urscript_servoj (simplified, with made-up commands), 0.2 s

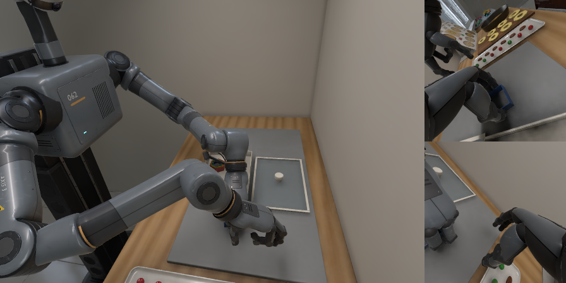R joints 31 48 -30 101 43 -67 25, 646 -229 106, -1 0 -100, 97 26 -1, 74, tips 16 1 124, 28 92 125, 6 92 125, -13 40 66. L joints 47 14 -47 79 60 -65 -26, 572 -109 36, 0 0 -100, -18 98 0, 51, tips 17 -11 124, 26 -79 125, 6 -79 125, -13 -40 67. Torso joints 667. Base. Camera 671 -593 606, -23 82 -53, 97 22 -9
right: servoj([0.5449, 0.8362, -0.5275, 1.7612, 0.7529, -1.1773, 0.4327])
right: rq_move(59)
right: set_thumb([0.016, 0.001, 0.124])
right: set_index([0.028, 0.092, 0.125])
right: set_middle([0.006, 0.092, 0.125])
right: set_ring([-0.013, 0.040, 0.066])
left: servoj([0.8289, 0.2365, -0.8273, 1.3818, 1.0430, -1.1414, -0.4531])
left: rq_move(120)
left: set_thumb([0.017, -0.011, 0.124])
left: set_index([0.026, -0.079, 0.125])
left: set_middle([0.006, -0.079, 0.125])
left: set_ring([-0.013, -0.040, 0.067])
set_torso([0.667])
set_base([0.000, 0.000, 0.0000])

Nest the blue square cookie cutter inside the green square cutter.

right: servoj([0.5454, 0.8359, -0.5275, 1.7602, 0.7532, -1.1770, 0.4321])
right: rq_move(58)
left: servoj([0.8294, 0.2345, -0.8282, 1.3777, 1.0427, -1.1396, -0.4540])
left: rq_move(161)
left: set_thumb([0.017, -0.019, 0.123])
left: set_index([0.026, -0.076, 0.124])
left: set_middle([0.006, -0.075, 0.124])
left: set_ring([-0.013, -0.040, 0.065])
set_base([0.000, 0.000, 0.0002])
